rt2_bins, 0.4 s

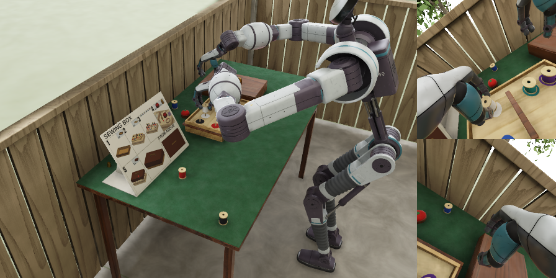R 839 -130 149, 0 -1 -100, 100 0 0, 58, tips 21 19 153, 30 97 155, 6 97 154. L 724 133 118, 2 -1 -100, -100 0 -2, 24, tips 21 -33 153, 30 -80 155, 5 -75 154. Base. Camera -83 1699 1158, 37 -73 -58, -89 -45 1

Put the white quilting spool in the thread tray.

0 128 128 128 128 128 128 130 128 128 128 128 128 128 128 128 128 128 128 122 128 128 128 237 128 128 128 128 128 128 128 128 128 128 128 128
